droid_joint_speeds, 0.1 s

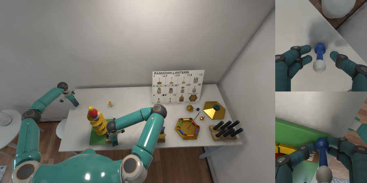R joints 96 54 -92 133 75 -66 -99, 301 -81 40, -6 12 -99, -93 -36 2, 23, tips 0 -20 146, 12 20 146, -12 19 146. L joints 96 46 -87 48 -80 74 62, 647 271 41, 1 -1 -100, 76 65 0, 35, tips 0 26 145, 12 -27 146, -12 -25 147. Torso joints 435. Base. Camera -15 -258 1112, 57 -2 -82, -5 -100 -1

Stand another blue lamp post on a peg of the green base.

[0.20, 0.12, 0.15, 0.17, 0.29, -0.10, 0.03, 0.74, 0.000, -0.011, -0.001, 0.000, -0.009, -0.001, 0.000, -0.010, -0.001, -0.08, -0.08, 0.00, -0.12, -0.01, -0.07, -0.06, 0.78, 0.000, -0.017, 0.000, 0.000, 0.021, 0.000, 0.000, 0.016, 0.000, 0.000, 0.000, 0.000, 0.00]
